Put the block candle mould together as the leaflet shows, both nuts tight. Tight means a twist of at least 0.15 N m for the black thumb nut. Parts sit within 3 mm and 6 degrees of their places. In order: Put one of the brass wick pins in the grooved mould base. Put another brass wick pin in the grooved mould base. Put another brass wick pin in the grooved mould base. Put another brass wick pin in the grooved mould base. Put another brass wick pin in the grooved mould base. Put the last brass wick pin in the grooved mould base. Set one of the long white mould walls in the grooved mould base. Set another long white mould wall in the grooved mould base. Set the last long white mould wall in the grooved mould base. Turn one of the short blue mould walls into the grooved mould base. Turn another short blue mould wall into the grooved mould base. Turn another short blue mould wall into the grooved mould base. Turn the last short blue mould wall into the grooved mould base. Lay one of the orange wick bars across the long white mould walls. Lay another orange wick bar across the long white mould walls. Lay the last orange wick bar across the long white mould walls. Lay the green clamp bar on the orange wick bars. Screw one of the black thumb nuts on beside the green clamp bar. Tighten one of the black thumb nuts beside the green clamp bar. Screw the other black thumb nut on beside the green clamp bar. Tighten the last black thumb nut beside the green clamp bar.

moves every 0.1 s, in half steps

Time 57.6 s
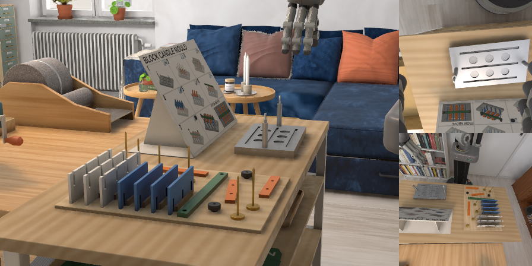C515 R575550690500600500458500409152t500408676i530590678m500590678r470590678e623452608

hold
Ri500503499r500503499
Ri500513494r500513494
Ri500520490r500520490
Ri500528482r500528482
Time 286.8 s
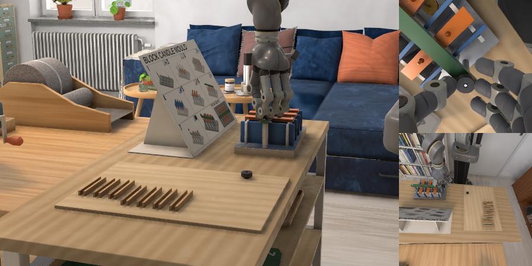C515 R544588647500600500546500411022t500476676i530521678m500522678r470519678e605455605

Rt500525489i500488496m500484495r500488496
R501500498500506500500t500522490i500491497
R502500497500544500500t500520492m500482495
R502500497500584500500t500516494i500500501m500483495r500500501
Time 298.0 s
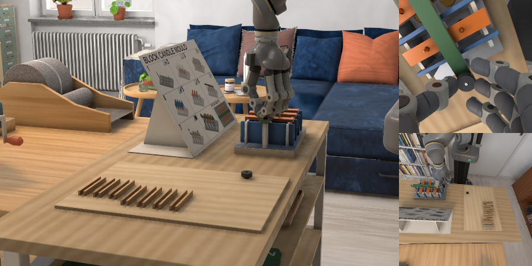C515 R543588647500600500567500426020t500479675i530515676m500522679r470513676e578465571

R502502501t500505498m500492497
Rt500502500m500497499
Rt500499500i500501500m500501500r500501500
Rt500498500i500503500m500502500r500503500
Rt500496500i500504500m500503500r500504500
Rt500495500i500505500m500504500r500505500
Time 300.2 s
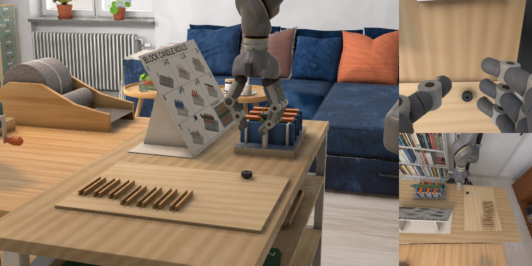C515 R533590613500600500594500466036t500469676i530528678m500529678r470529678e590460559

R475528419500466500500
R477542427500470500500
R482554439497476501500
R490552462497484501500
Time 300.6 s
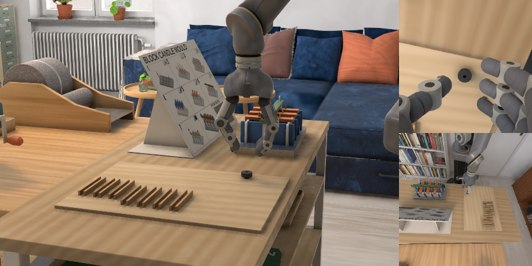C515 R529597598500600501599500486036t500469676i530528678m500529678r470529678e587463553

R498542487
R501522498
R500506500
hold
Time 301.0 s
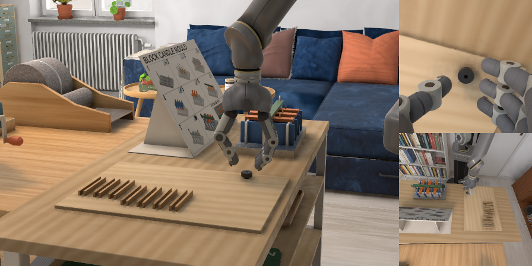C515 R528605595500600500600500491036t500469676i530528678m500529678r470529678e584466553

hold
R499512502500498500500
R500524500
R500528500
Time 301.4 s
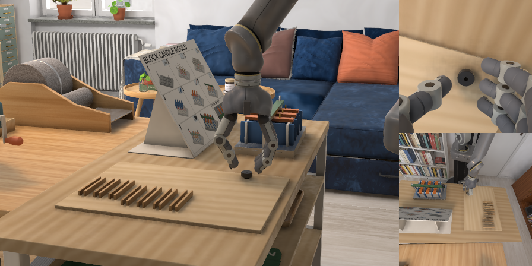C515 R528607595500600500600500492036t500469676i530528678m500529678r470529678e582467553

R501526498
R500520500
R500512500
hold
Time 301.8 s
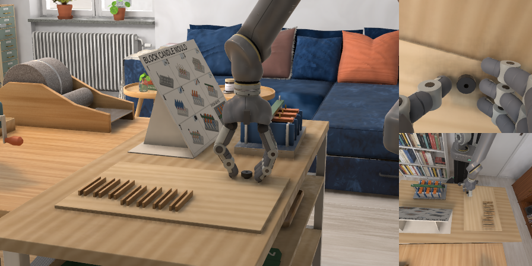C515 R528612595500600500600500492036t500469676i530528678m500529678r470529678e579469553

hold
hold
Rt500508500i500495500m500491500r500492500
Rt500510500m500489500r500490500
Rt500506500i500494500m500495500r500494500
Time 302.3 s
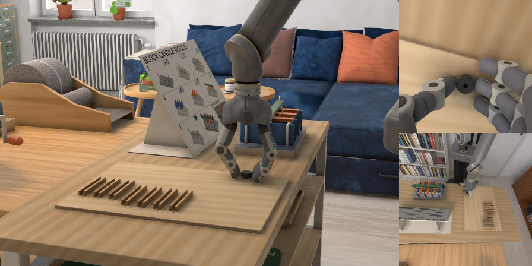C515 R528612595500600500600500492023t500475676i530525678m500522678r470522678e579469553

Rt500505500i500494500m500495500r500495500
Rt500499500i500495500m500499500
Rt500503499i500499499m500497499r500499500
Rt500510496i500497498m500493497r500496498
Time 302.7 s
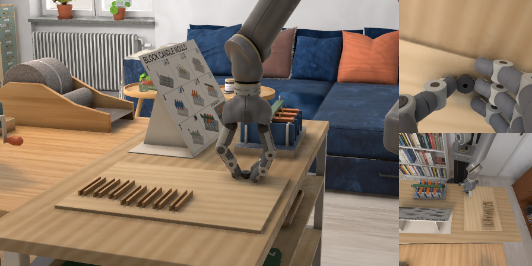C515 R528612595500600500600500492022t500476676i530520678m500522679r470519678e579469553

Rt500518493i500494497m500490496r500493497
R499490502t500518493i500493497m500489496r500493497
R501470503i500494498m500486495r500494498
R503448506500492500500t500512495m500482494
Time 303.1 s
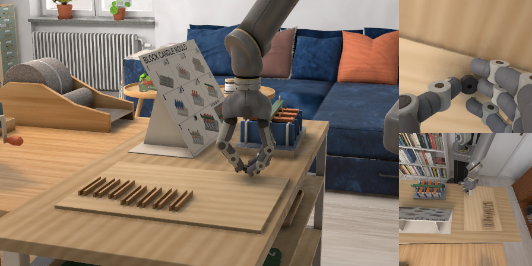C515 R528607595500600500600500493019t500483673i530513675m500525679r470512675e581468553

R505432515500480500500t500510496i500498500r500498500
R508434523500470500500t500509497m500481494
R508446530500464500500i500500501r500500501
R507460532501462498500t500508498r500501501
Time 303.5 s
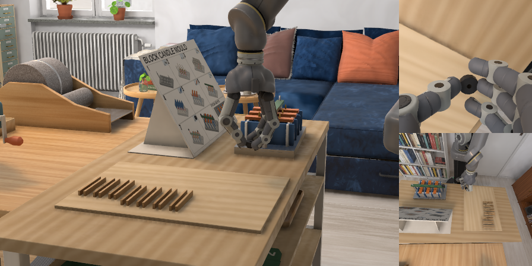C515 R529594601499600500599501516019t500482674i530512675m500525679r470511675e591460559

R508470530501462498500t500508498i500501501m500485496
R509476528501462498500t500507498i500502501m500487497r500502501
R510478531500462500500t500506498
R508482530500464500500t500504499i500503501m500488497r500503501
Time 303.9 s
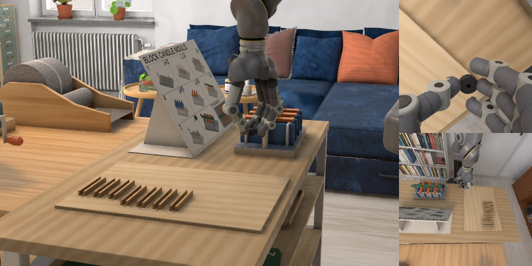C515 R531589606500600500591500541020t500482675i530514676m500525680r470512676e595456566

R508484530501464498500t500502500i500503501m500489497r500503501
R508486530501462498500t500501500i500503501m500490497r500503501
R508486530500462500500t500501499
R508488530500462500500t500501499i500502500m500492497r500502500
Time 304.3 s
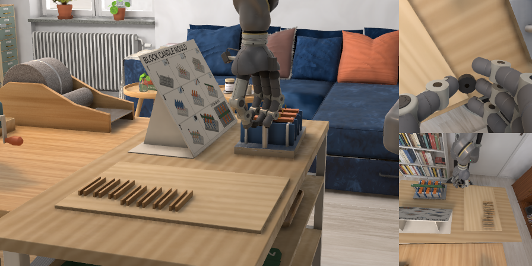C515 R533585614500600500573500569021t500478676i530517677m500523679r470515677e598454571

R508490530500462500500i500502500r500502500
R508490530500464500500t500504498i500501500m500492497r500501500
R511492529500464500500t500507498i500499500m500491498r500499500
R511492529501462498500t500511496i500497499m500490497r500497499
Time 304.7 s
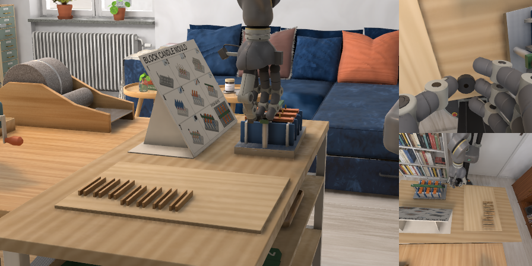C515 R536583621500600501550499587020t500478676i530518677m500522679r470516677e599453576

R508494530501462498500t500512496i500496499m500489497r500496499
R508494530500462500500m500488496
R510494531500462500500t500509497i500499500r500499500
R508494530500464500500t500507498m500489496
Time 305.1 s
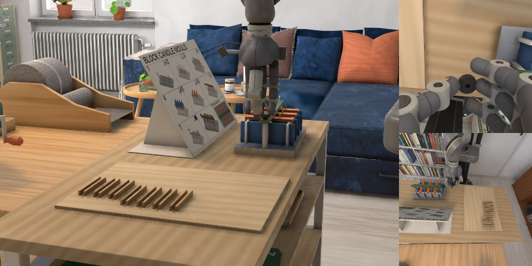C515 R537582627500600501522499597020t500480675i530515676m500523679r470513676e600453579

R508496530500464500500t500505498i500501500r500501500
R508496530500462500500t500504499i500502501m500490497r500502501
R510496531502462501500t500504499
R509496528502462501500t500504499
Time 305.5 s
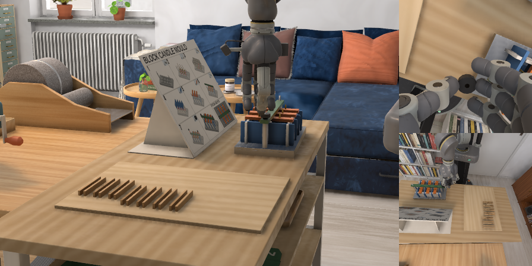C515 R539581634500600501493499600020t500479676i530516677m500523679r470514677e601453583

R509496528500462500500
R508496530500462500500t500504499i500501500m500491497r500501500
R510498531500464500500t500503499
R510498531500464500500i500501500r500501500
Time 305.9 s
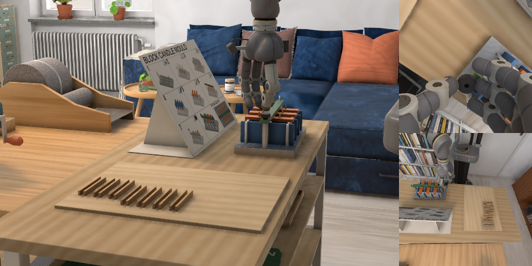C515 R541580641499600501465499594021t500478676i530517677m500522679r470515677e601453586

R508496530500462500500i500501500m500492498r500501500
R508496530503462499500m500491497
R511496529503462499500t500505498
R509496528500462500500t500506498i500499500m500490497r500499500
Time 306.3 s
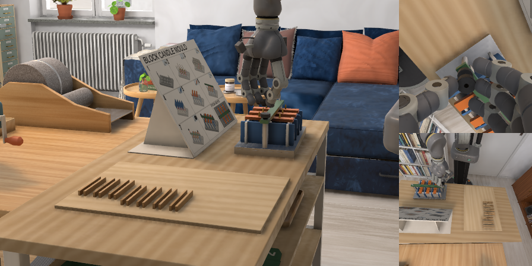C515 R543580647499600502441498581021t500478676i530518677m500522679r470516677e601453589

R508496530500462500500
R508496530500462500500t500507498
R508496530500464500500
R510496531500464500500
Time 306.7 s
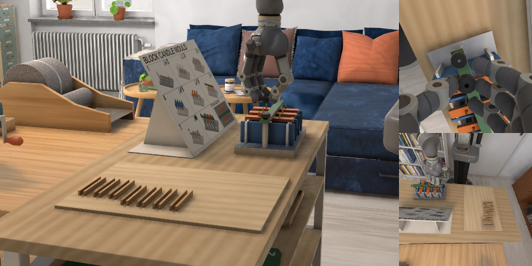C515 R545579653499600501421498561020t500479676i530517677m500522679r470515677e601454593

R510496531500462500500
R508496530500462500500t500505499m500491498
R508496530500462500500t500504499
R510498531502462501500i500501500m500491497r500501500
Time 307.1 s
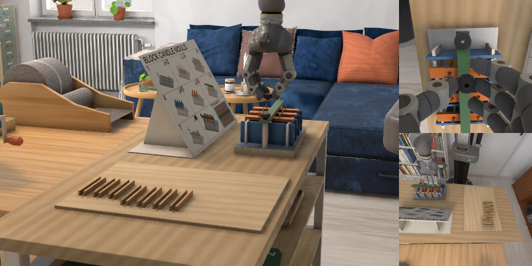C515 R547578661498600501405498531020t500478676i530517677m500522679r470515677e600454596

R510498531502462501500t500504499m500492497
R508496530500462500500t500503499
R508496530500462500500i500501500m500493498r500501500
R508496530500462500500
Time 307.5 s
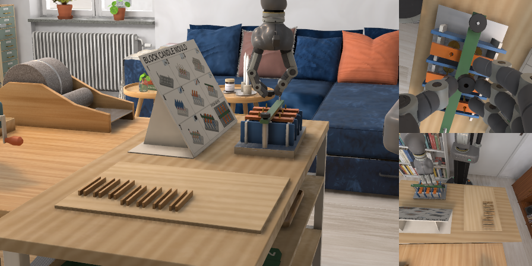C515 R549577667498600500400498506021t500478676i530518677m500522679r470516677e600455600

R511496529500464500500t500504498m500492497
R508496530500464500500t500505498
R508496530500462500500t500506498i500499500m500491497r500499500
R509496528500462500500t500508498i500498500r500498500
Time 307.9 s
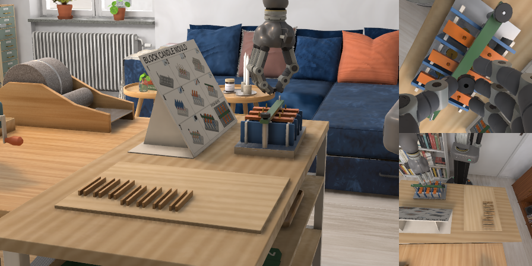C515 R551577674498600499404498473020t500478676i530518677m500522679r470516677e600456605

R508496530499462502500t500509497i500498499m500490497r500498499e496506516
R510496531499462502500
R510498531502462501500t500507498m500491498
R510498531502462501500t500506498i500501500m500491497r500501500
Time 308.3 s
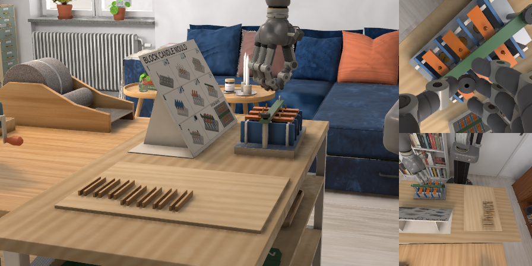C515 R553576680498600499414497449020t500479676i530516676m500522679r470514676e600457608

R508496530500464500500t500505498
R508496530500464500500
R508496530500462500500m500490497
R509496528500462500500t500506498
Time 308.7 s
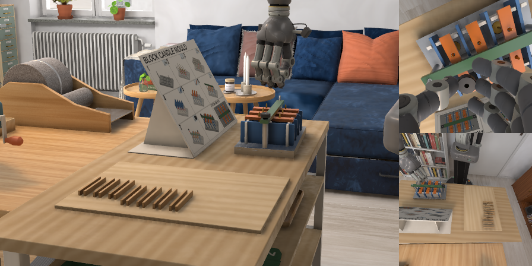C515 R555575688498600498435497424020t500479676i530517677m500522679r470515676e600459613

R508496530500462500500t500507497i500499500m500489496r500499500
R510496531500462500500
R508496530500462500500
R508498530500462500500t500507498
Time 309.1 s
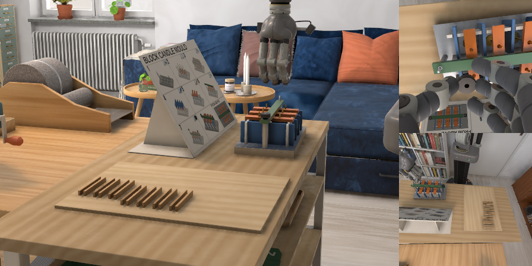C515 R557574695499600497460497408020t500479675i530516676m500522679r470514676e600461618

R508500530500464500500t500508498i500499500m500488496r500499500
R510504531500464500500
R510506531502462501500
R507512527502464501500t500507498m500490497
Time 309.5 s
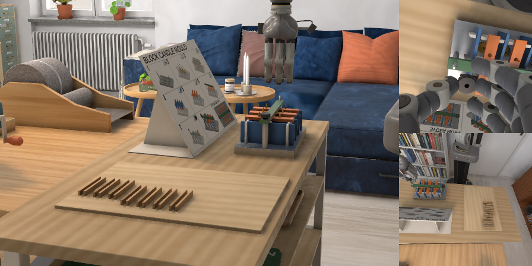C515 R559575701500600497488497401020t500479676i530515676m500522679r470513676e601464624

R508520526500466500500t500506498i500501500r500501500e512514535
R506528522500472500500t500505498m500491497e526516543
R505536515500484500500t500504499i500502501r500502501e526516540
R503530506502492501500e515512527
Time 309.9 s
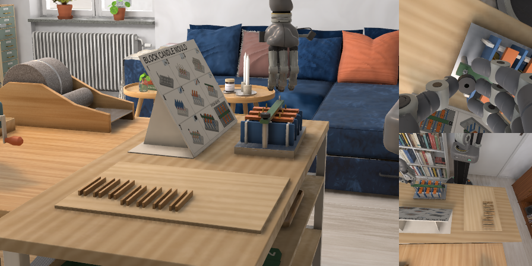C515 R560582705501600496506496400020t500479676i530516677m500522679r470515677e605467632

R500516500m500490497
Rm500491497
hold
R500500500m500492498
R500502500499500502500t500504499i500501500r500501500
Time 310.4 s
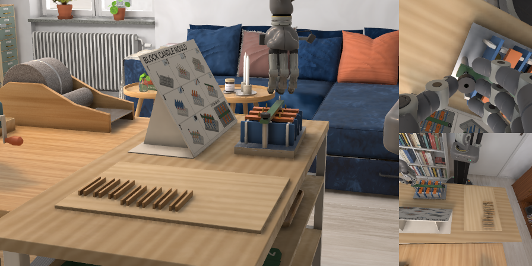C515 R560583705500600497506497400020t500478676i530517677m500522679r470515677e606467633

R500504500
R500506500500500504500t500503499e513500510
R500508500m500493498e516502512
R503510499e510504510
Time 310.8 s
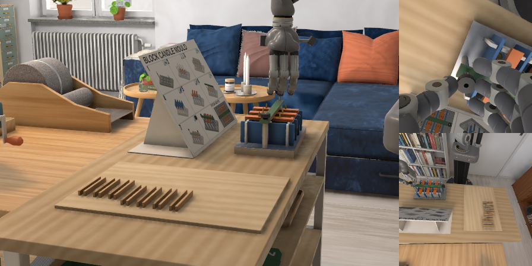C515 R560584706498600497507497400021t500478676i530518677m500522679r470516677e608468635

R498512499t500504498m500492497e507506511
R498512499t500505498e507506511
R500510500e506504510
R500508500t500507498i500499500m500491498r500499500e504504509
